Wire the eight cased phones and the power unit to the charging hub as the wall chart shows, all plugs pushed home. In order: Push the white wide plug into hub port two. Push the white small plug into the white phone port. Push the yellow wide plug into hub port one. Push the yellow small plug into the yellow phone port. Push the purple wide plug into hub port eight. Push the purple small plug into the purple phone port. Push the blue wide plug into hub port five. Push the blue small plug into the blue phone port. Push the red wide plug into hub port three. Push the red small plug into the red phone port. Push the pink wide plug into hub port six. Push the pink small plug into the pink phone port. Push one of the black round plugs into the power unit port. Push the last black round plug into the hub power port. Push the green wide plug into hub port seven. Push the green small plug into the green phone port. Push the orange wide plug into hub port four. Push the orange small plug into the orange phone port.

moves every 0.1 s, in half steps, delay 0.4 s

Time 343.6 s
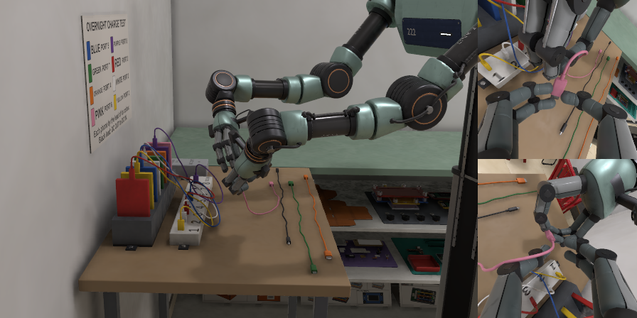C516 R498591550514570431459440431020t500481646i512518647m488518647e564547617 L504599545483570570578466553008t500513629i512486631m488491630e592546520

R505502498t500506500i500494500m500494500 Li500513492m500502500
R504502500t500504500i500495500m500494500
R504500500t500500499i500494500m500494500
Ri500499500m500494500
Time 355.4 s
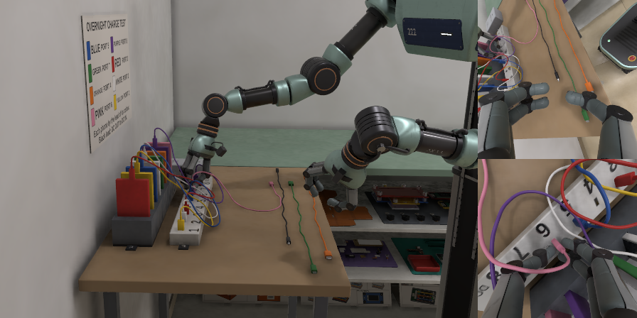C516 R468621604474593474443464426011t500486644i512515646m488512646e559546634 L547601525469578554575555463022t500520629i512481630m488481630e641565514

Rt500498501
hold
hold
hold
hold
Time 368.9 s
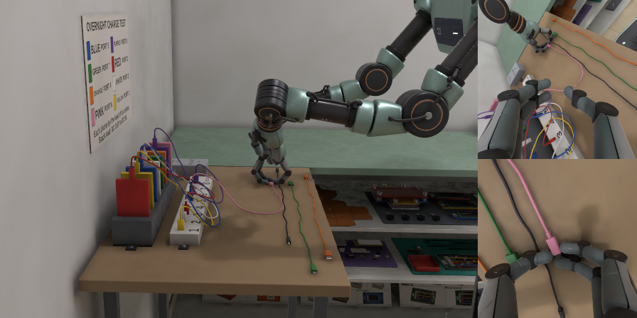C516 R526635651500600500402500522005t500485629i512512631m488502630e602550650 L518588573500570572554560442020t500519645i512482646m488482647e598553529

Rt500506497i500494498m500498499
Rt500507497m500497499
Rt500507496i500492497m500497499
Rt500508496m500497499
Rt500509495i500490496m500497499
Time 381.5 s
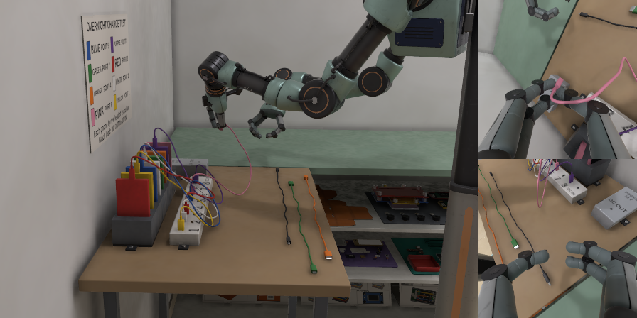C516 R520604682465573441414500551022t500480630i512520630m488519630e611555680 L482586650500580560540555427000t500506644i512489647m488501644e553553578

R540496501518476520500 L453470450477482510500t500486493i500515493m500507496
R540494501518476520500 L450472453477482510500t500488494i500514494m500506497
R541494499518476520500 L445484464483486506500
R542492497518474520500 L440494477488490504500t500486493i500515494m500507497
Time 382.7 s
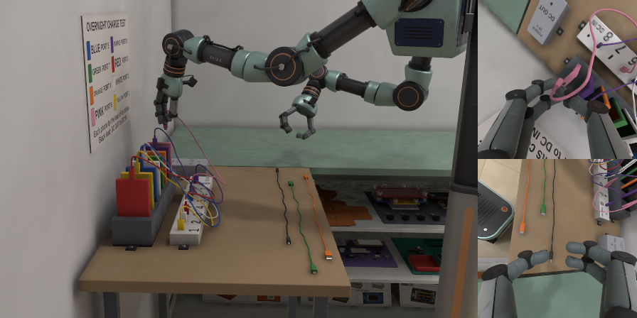C516 R546602682460578451414450489022t500480630i512520630m488519630e639565674 L444579629476594526555535424000t500506644i512489647m488502644e532534581

Lt500484492i500520491m500508496
R501500498 Lt500490495i500515493m500504498
hold
R503498499
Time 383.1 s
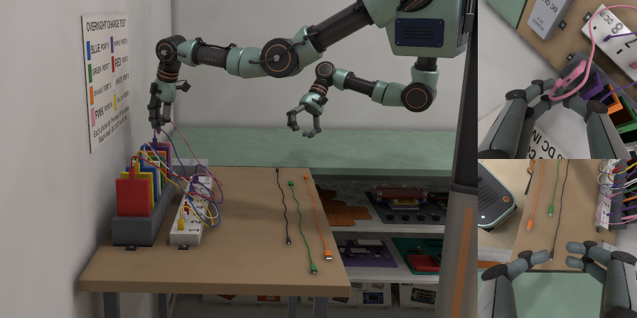C516 R550600681459579453419445478022t500480630i512520630m488519630e645565673 L441582629476593526555536424000t500505643i512489647m488503643e528529582

hold
hold
hold
hold
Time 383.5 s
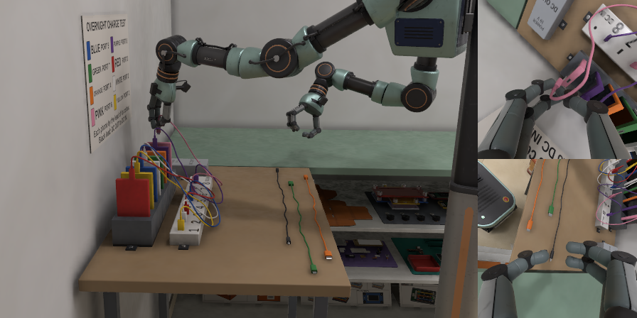C516 R550600681460579453419445478022t500480630i512520630m488519630e645565672 L441582629475593526555536424000t500506644i512489647m488501644e529529582

hold
R502500501
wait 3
L503498497498500499500
L502500494
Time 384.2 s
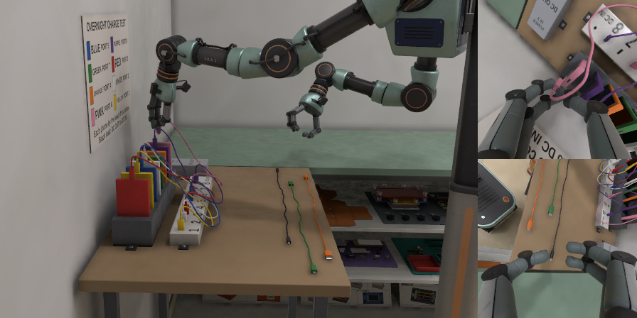C516 R550601681460579453419445478022t500480630i512520630m488519630e645565673 L441582629475593526555536424000t500506644i512489647m488501644e529529582

L503502493496500499500
L504504491
L503502493496500500500
L504504491
L503502493496498499500
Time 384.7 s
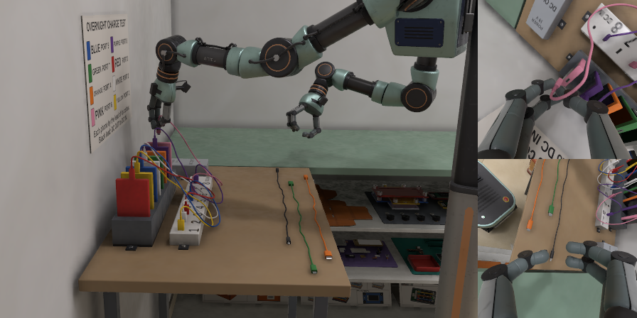C516 R550601681460579453419445478022t500480630i512520630m488519630e645565673 L441583628476594525555535424000t500506644i512489647m488501644e528529582

L504504491496498499500
L502502494
L504508495
L503506497
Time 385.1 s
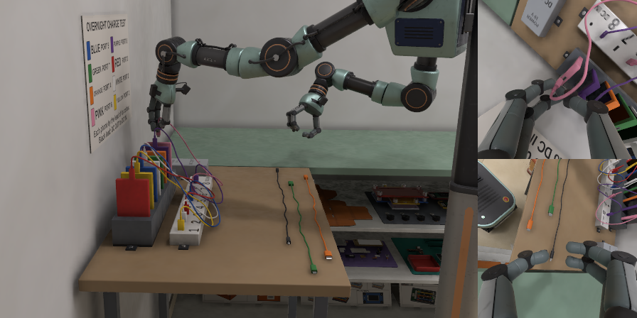C516 R550601681460579453419445478022t500480630i512520630m488519630e645565673 L441584626476594522555532423000t500506644i512489647m488501644e528529582

L505508498
L504508500
L504508500
L503506499
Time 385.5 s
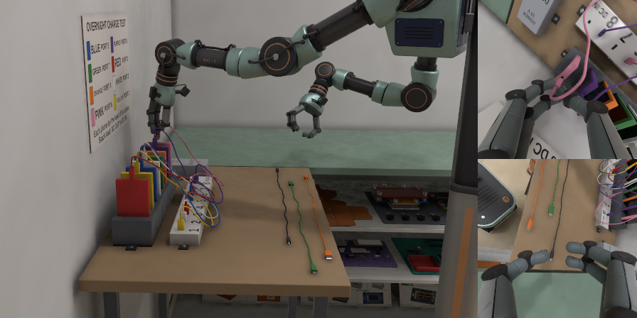C516 R550601681460579453419445478022t500480630i512520630m488519630e645565673 L441585626476595521556531423000t500506644i512489647m488501644e528528582

L503506497
L503506497t500485492i500517493m500508496
L505508498t500482490i500520491m500510494
Lt500480488i500522490m500512493
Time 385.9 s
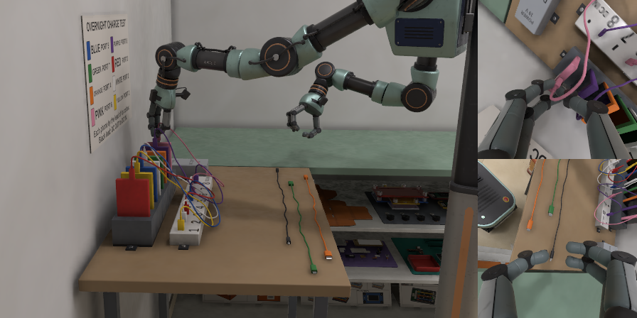C516 R550600681460579453419445478022t500480630i512520630m488519630e645565673 L441587626476595521556531423000t500506644i512489647m488501644e528529582

Lt500477486i500524488m500514492
L505510498t500475483i500527486m500516490
L506512496t500474483m500517490
L506514496i500528485
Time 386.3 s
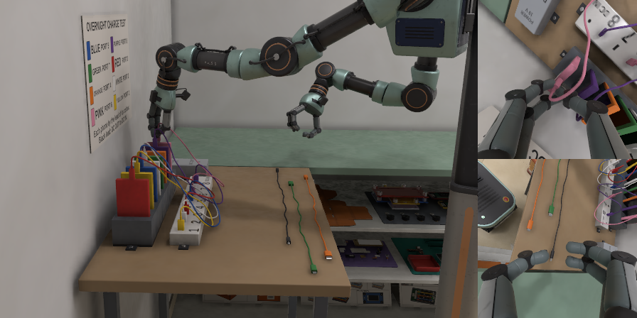C516 R550600681460579453419445478022t500480630i512520630m488519630e644565673 L441588626476595521555531423000t500505644i512489647m488502644e528529582

L507518494m500516490
L507520494
L507522494
L507526494
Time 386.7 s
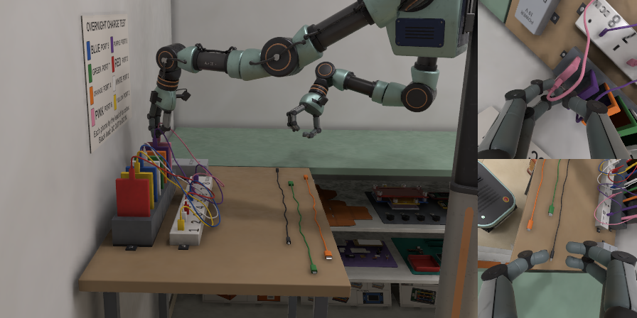C516 R550600681460579453419445478022t500480630i512520630m488519630e644565673 L441588626476595522555532423000t500503643i512488647m488503643e528529582

L507528492
L507528492
hold
hold
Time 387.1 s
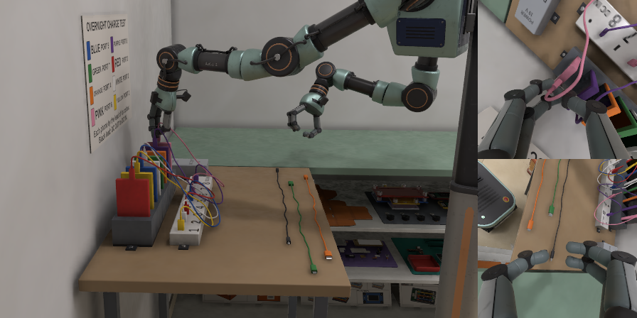C516 R551600681459578453419445478022t500480630i512520630m488519630e644565673 L441589626475594522555532423000t500502642i512487648m488503643e528529582

hold
hold
L506506496498500499500
L506498496500500500500
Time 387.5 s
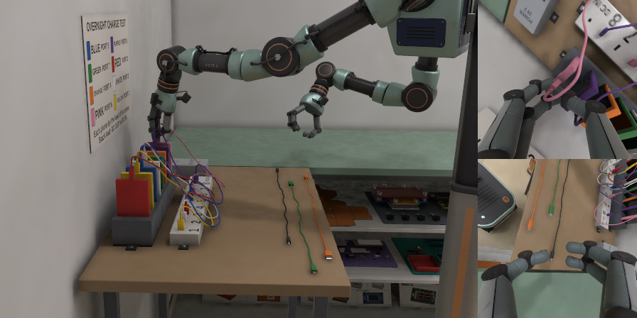C516 R551600681459578453419445478022t500480630i512520630m488519630e644565673 L441590625475594522555533423000t500501641i512486648m488503643e528529581

L503496497
Lt500479486i500529486m500515491
Lt500487491i500522489m500507495
Lt500504500i500508496m500491501
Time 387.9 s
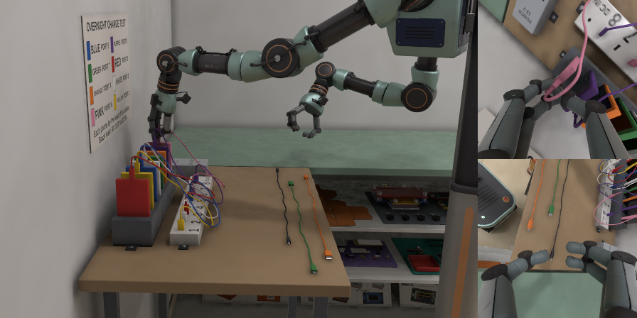C516 R550600681460579453419445478022t500480630i512520630m488519630e644565673 L441590625475594522555532423000t500501642i512486648m488503643e529530581

Lt500516503i500497498m500480503
Lt500517504i500495499m500480504
Li500494500
Lt500506501i500496500
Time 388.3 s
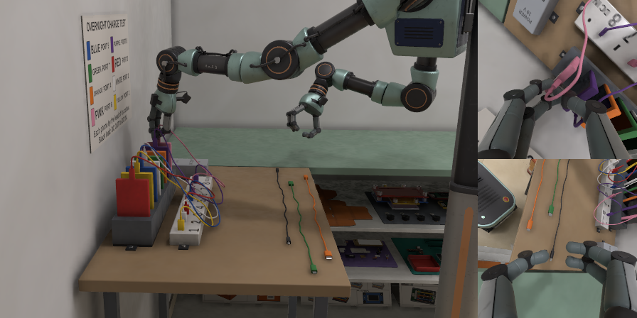C516 R550600681460579453419445478022t500480630i512520630m488519630e645565673 L441590625476594522555532423000t500502642i512487648m488503643e529530581

Li500499500
hold
hold
hold
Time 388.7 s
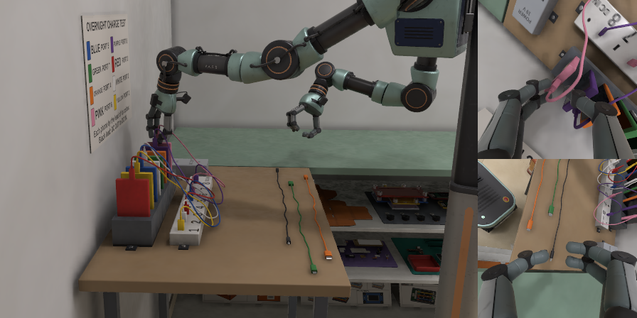C516 R550601681460579453419445478022t500480630i512520630m488519630e645565673 L441590625476594522555532423019t500519646i512482647m488483646e529530581

hold
L504496500
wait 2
L506498496
L509496493498500499500
L513476490
L514454491
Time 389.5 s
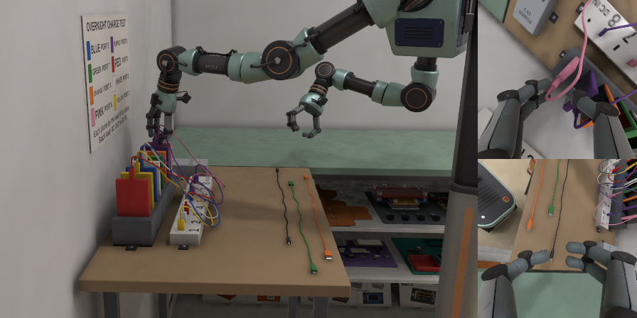C516 R550600681460579453419445478022t500480630i512520630m488519630e645565673 L441590625475594522555532423020t500519645i512482646m488482647e529531581

L524446494502498501500
L535446503503496499500
L558458516501492498500
L575472527500488496500
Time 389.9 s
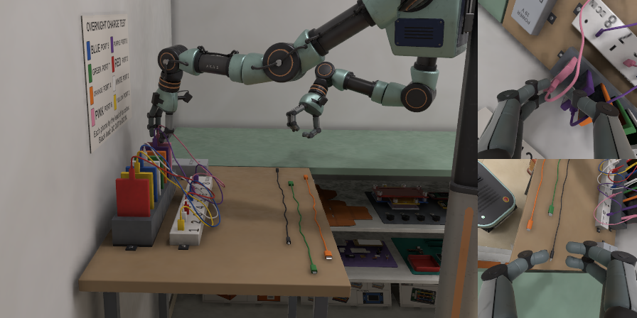C516 R550601681460579453419445478022t500480630i512520630m488519630e645565673 L442588624476595521555531423020t500519645i512482646m488482647e530532580

L583492519501482492500
L584508500500476489500
L582528478500472489500
L579540462501468487500
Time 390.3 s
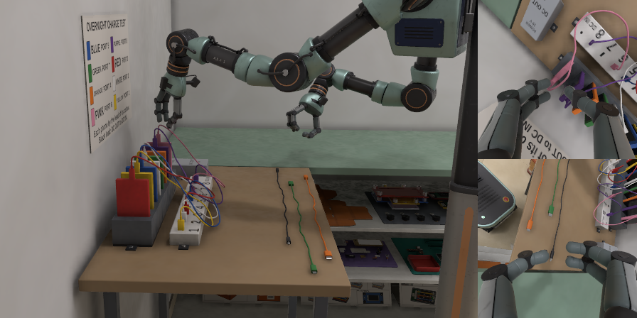C516 R550600681460579453419445478022t500480630i512520630m488519630e645565673 L450577625475594521558532425020t500519645i512482647m488482647e535539579

L576544454501466487500
L576546454501466487500
L578546455501466487500
L576546454499466485500
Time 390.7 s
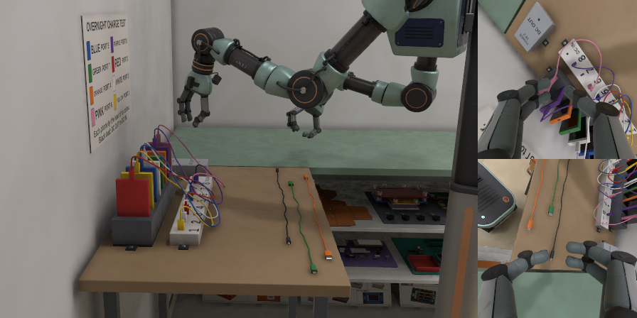C516 R550601682460578453419445478022t500480630i512520630m488519630e644565673 L468579625478596517572528436020t500519645i512482647m488482647e548549580

L576546452499466485500
L576546452501466487500
L575544456501466487500
L569542460501468487500
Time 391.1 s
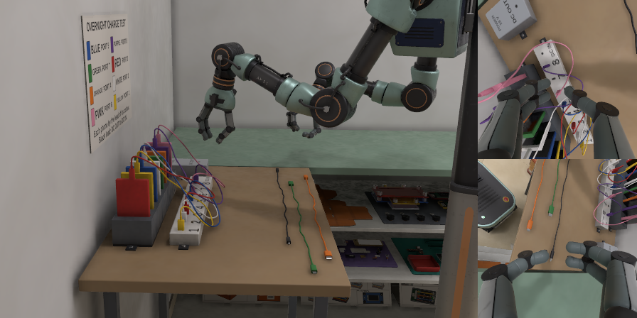C516 R550600681460579453419445478022t500480630i512520630m488519630e644565673 L484589615483598513588521457020t500519645i512482647m488482647e561558573

L553530469499476491500
L533518481500486496500
L517508489
L506502496501498498500
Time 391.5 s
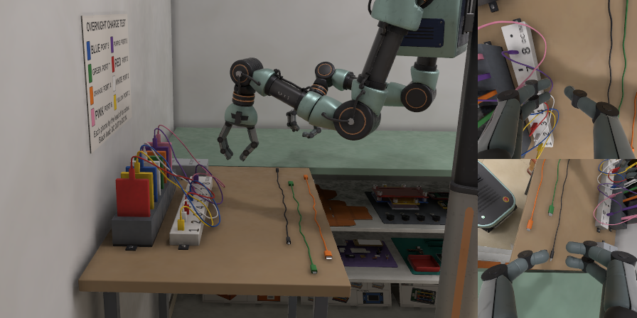C516 R550601681460579453419445478022t500480630i512520630m488519630e644565673 L500599605490599510598512481020t500519645i512482647m488482647e574564563

hold
hold
B500500501
B497500507
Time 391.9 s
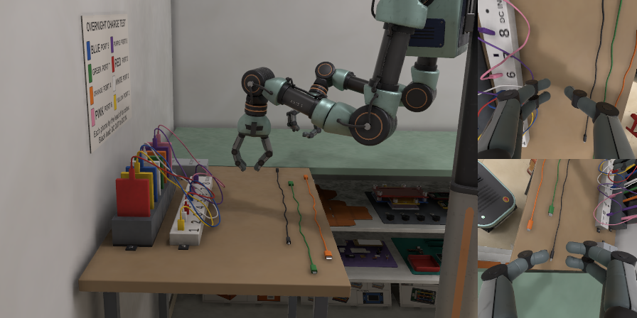C516 R550600681460579453419445478022t500480630i512520630m488519630e644565673 L509604600493599509599508494020t500519645i512482647m488482647e581565559

B493499519
B488497533
B484496546
B481496555
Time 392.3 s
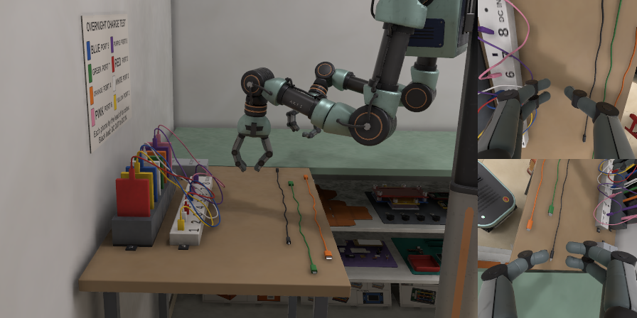C516 R550601681460579453419445478022t500480630i512520630m488519630e644565673 L509604600493599509600507494020t500519645i512482647m488482647e581565558

B478495564
B475494571
B474494573
B474494574
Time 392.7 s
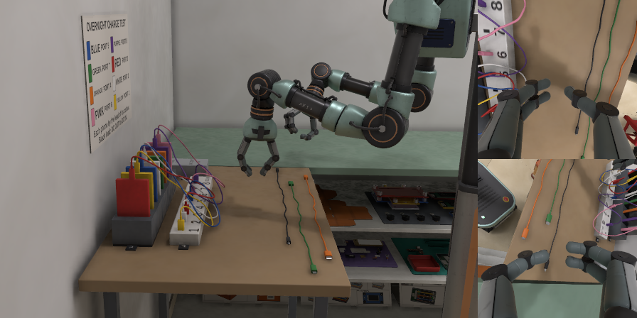C516 R548601672464579450422445470022t500480630i512520630m488519630e643565672 L514605588493599508600507503020t500519645i512482647m488482647e590565552

B475494571
B477494567
B480495560
B483496549
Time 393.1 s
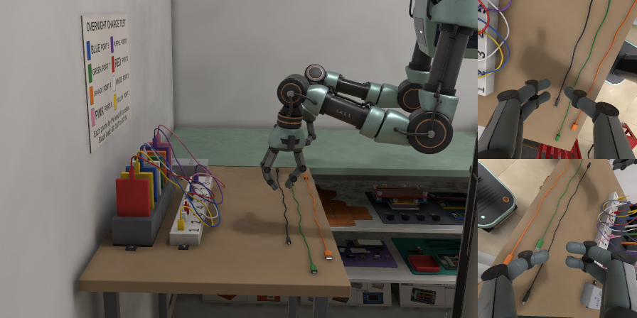C516 R546601650475579443429445455022t500480630i512520630m488519630e638565670 L530604560491599507597507524020t500519645i512482647m488482647e611565541

B487498537
B492499525
B497499511
hold
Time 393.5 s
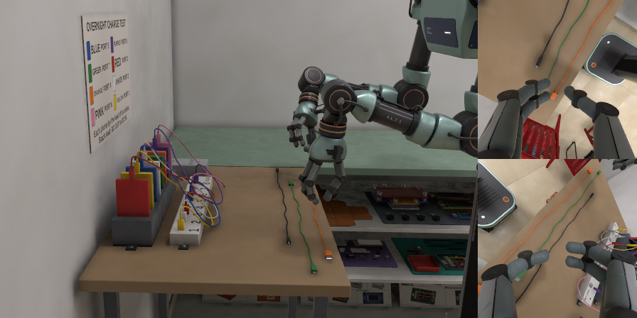C516 R548600629487579440440445442022t500480630i512520630m488519630e634565667 L551604538490599505590507543020t500519645i512482647m488482647e634565536

hold
hold
hold
hold
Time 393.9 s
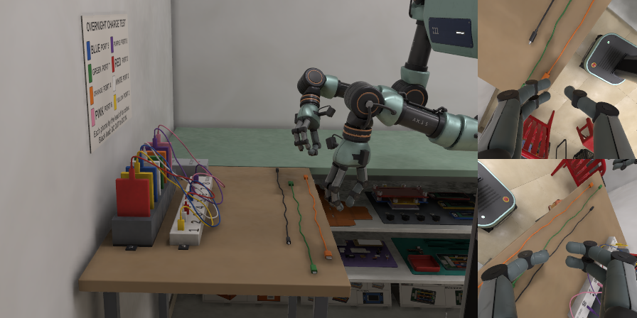C516 R550600621492579439445445437022t500480630i512520630m488519630e633565665 L560604530489599504586507550020t500519645i512482647m488482647e643565535

hold
hold
hold
hold
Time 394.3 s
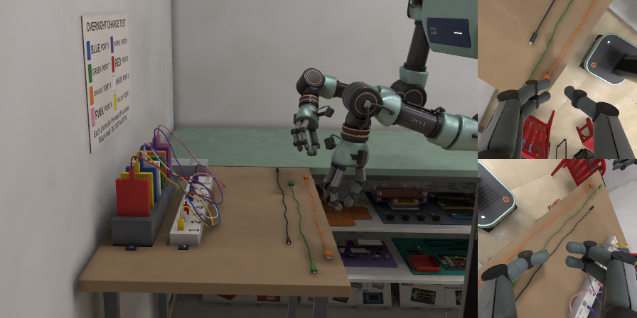C516 R550601621492579439445445437022t500480630i512520630m488519630e633565666 L559604531489599504586507550020t500519645i512482647m488482647e643565535

Rt500495505i500505505m500506505
Rt500480515i500520515m500521515
Rt500464517i500540517m500541517
Rt500454510i500545510m500545510
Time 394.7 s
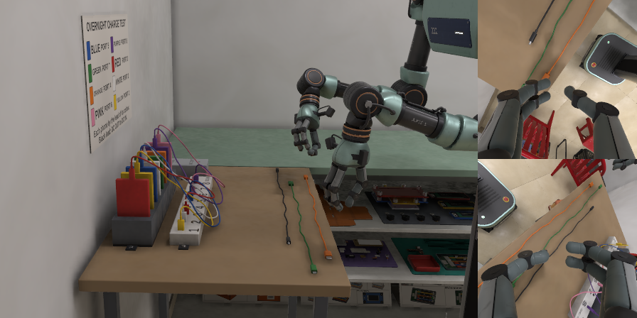C516 R550601621492579439445445437022t500480630i512520630m488519630e633565666 L559604530489599504586507550020t500519645i512482647m488482647e643565535

Rt500468503i500530502m500530502
Rt500480498i500518498m500517498
Rt500492498m500508499
hold
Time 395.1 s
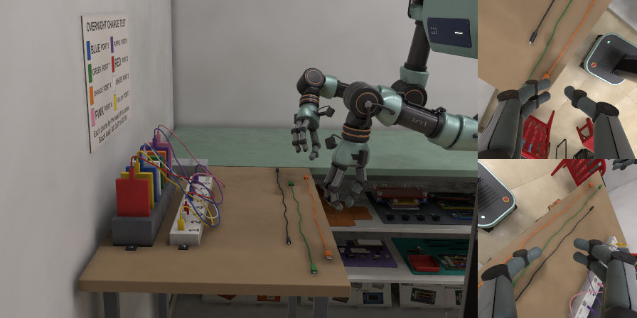C516 R550600621492579439445445437062t500461644i512540645m488540645e633565666 L559604530489599504586507550020t500519645i512482647m488482647e643565535

hold
Lt500507502i500494502m500493502
Lt500524506i500476505m500476505
Lt500541504i500460503m500458503
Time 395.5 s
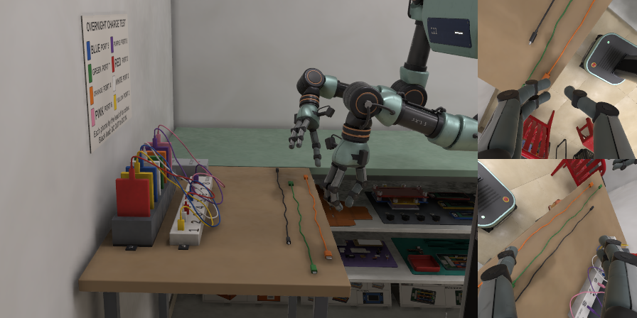C516 R550601621492579439445445437126t500426646i512573647m488572647e633565666 L559604530489599504586507550020t500519645i512482647m488482647e643565535

Lt500546498i500457499m500455498
Li500467495m500466495
Lt500518495i500480495
hold
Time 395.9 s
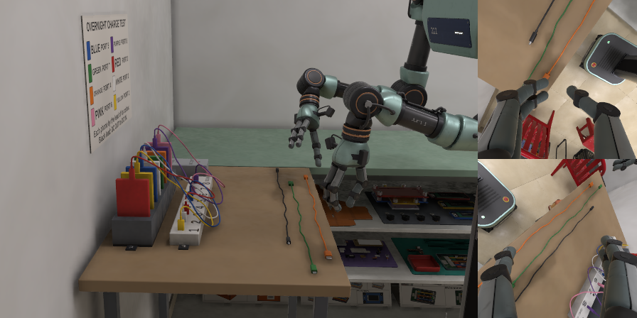C516 R550601621492579439445445437126t500425646i512574647m488574647e633565666 L559604530489599504586507550037t500528648i512474649m488474649e643565535

Li500496499
Rt500503500i500496500m500496500 Lt500497500i500503500m500502500
R498496499t500512500i500488500m500488500 L497500501t500488500i500512500m500511500
R492494499498500499500t500512500i500489500 L492504505500502500500i500512500m500511500
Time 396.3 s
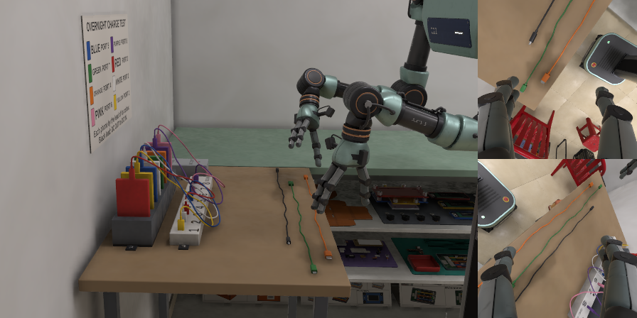C516 R550601621492579439445445437126t500425646i512574647m488574647e633565666 L559604530489599504586507550126t500572647i512430648m488429648e643565535

R484492498498498499500t500510499i500490499m500490499 L484508509499504497500t500490499i500511499m500510499
R478490496496498499500t500507499i500490499m500490499 L477510508499506497500t500493499i500511499m500510499
R474488494496498499500t500506500i500489500m500489500 L473510509499506497500t500494500i500512500m500510500
R474488496498498499500t500506500i500488500m500488500 L473512509499506497500t500495500i500513500m500511500
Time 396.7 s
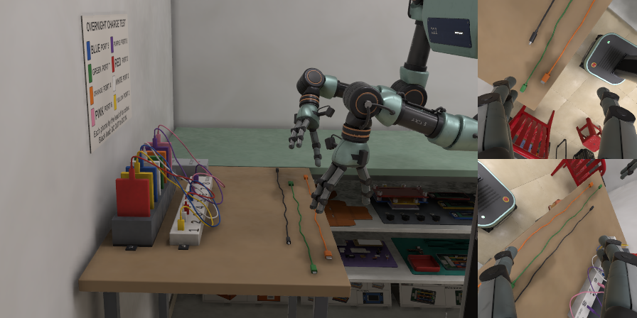C516 R549600621492579439445445437122t500430646i512569647m488569647e633565666 L559605531489599504586507550122t500570646i512432647m488431647e642565535

R476488495496498499500t500506500i500487500m500488500 L475510510499506497500t500494500i500513495m500512499
R476486495496498500500t500507500i500488500m500488500 L477510510499506497500t500493500i500512491m500511496
R476486495496498500500t500508500i500488500m500488500 L477512510499506497500t500492500i500514485m500512490
R478488496498498499500t500509500i500488500m500488500 L475510510496506499500t500491498i500512488m500513485
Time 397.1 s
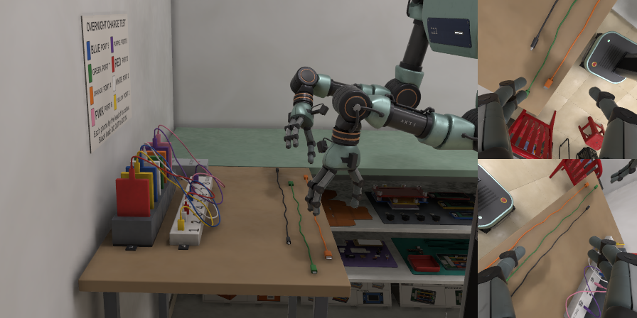C516 R545599620494577437445444438096t500442645i512555646m488555647e627565665 L554607532492600504588506547095t500558646i512447646m488445647e637564538

R475488497498498499500t500509500i500488500m500488500 L473510509496506499500t500491495i500511493m500511488
R474488494496498499500t500509500i500488500m500488500 L475512510499506497500t500490491i500510498m500510493
R474488494496498499500t500509500i500488500m500488500 L475512510499506497500t500490488i500512500m500510498
R476488495496498499500t500512500i500488500m500488500 L475510510499506497500t500489488i500507500m500512499
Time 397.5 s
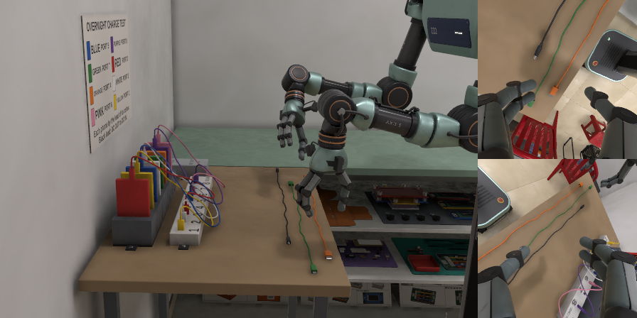C516 R539596619495575435446443438074t500449646i512540647m488540647e621563665 L549610534494600503590504543071t500551646i512464637m488460642e631563540

R476488495496498499500t500512500i500495500m500494500 L477510508499506497500t500491493i500505500m500510500
R478488496498498499500t500512500i500495500m500495500 L477510508499506497500t500493497i500503500m500505500
R478486496497498501500t500512500 L480514507t500494499m500503500
R476486495496498500500t500502499i500497499m500497499 L484516507500504500500t500495500
